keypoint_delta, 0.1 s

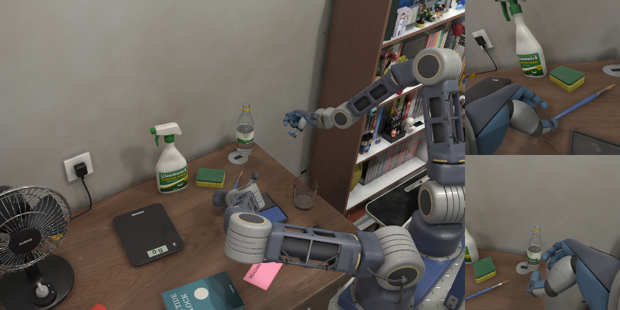R 199 1060 1407, -67 72 -14, -33 -13 94, 15, tips 14 21 90, 14 59 91, 5 37 62, -8 34 55. L 3 1227 1243, 17 82 55, 95 0 -30, 13, tips 12 -21 104, 13 -57 105, 5 -37 62, -8 -34 56. Camera 1263, 1 64 77, 100 -2 0

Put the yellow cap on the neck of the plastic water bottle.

R458498489527522512527522502t500504499i501492498m501500499r500500500 L500500500496500501504500499t500500500i500501500m500500500r500500500
